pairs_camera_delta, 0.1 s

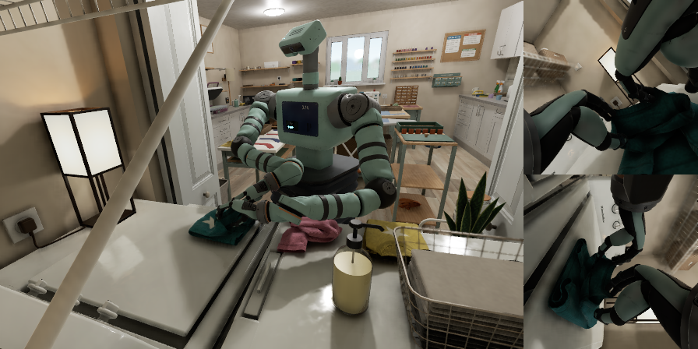R -70 105 842, -62 60 51, -65 -1 -76, 34, tips 13 16 104, 18 62 105, 3 63 105. L -103 136 763, -62 61 50, 76 62 19, 34, tips 13 -16 105, 18 -63 106, 4 -63 105. Base. Camera 470, -6 -93 -35

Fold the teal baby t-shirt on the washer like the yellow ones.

R: position x=+8 y=+1 z=-3 rotation rx=-1.2 ry=+0.9 rz=-2.3 grip=+1 thumb thumb_x=+0 thumb_y=+0 thumb_z=+0 index index_x=+0 index_y=+0 index_z=+0 middle middle_x=+0 middle_y=+0 middle_z=+0 | L: position x=+8 y=+2 z=-3 rotation rx=-0.7 ry=+0.9 rz=-2.2 thumb thumb_x=+0 thumb_y=+0 thumb_z=+0 index index_x=+0 index_y=+0 index_z=+0 middle middle_x=+0 middle_y=+0 middle_z=+0
